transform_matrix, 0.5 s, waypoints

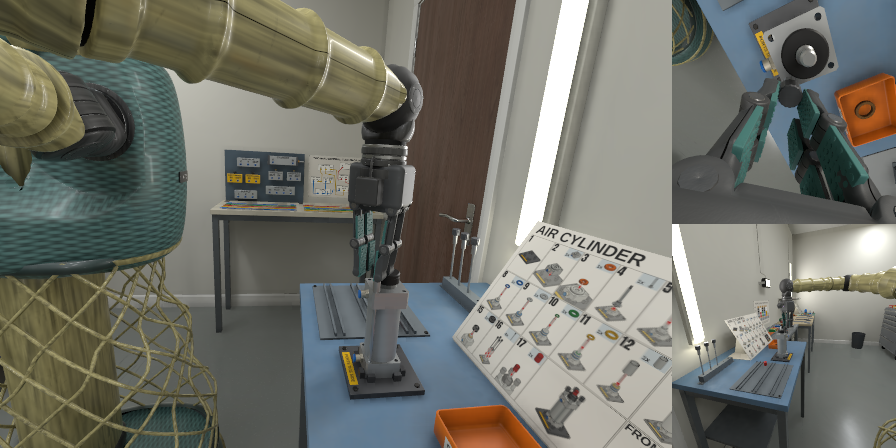R 602 -440 218, 0 0 -100, 76 -65 0, 20. Base. Camera 471 -862 376, 16 96 -22, 99 -15 6
matrix: 0.650 0.760 -0.001 0.602 0.760 -0.650 -0.003 -0.440 -0.003 0.001 -1.000 0.218; gripper: 0.020
base: 0.000 0.000 0.000

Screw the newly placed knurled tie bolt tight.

matrix: 0.992 -0.124 0.000 0.597 -0.124 -0.992 0.001 -0.424 -0.001 -0.001 -1.000 0.219; gripper: 0.012
